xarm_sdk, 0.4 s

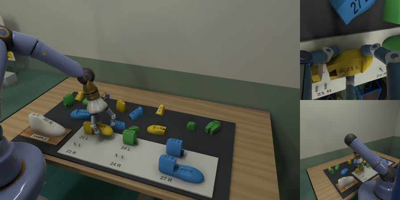R 460 -161 57, -8 -28 -96, -53 -80 28, 49, tips 0 -29 145, 26 14 145, -33 19 146. Base. Camera -279 -655 731, 80 29 -52, 34 -94 0
arm.set_servo_cartesian([460.4, -160.6, 56.9, 163.6, -5.1, -32.1])
arm.set_gripper_position(292)
arm.move_thumb(0.0, -29.3, 145.2)
arm.move_index(25.9, 14.3, 145.2)
arm.move_middle(-33.1, 19.4, 146.2)
base.move(0.0, 0.0, 0.0)

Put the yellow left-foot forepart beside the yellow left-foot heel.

arm.set_servo_cartesian([461.2, -174.7, 54.5, 175.4, -1.1, -32.7])
arm.set_gripper_position(202)
arm.move_thumb(-1.0, -27.0, 144.9)
arm.move_index(14.8, 14.5, 142.2)
arm.move_middle(-17.2, 12.5, 141.9)
base.move(0.0, 0.1, 0.0)
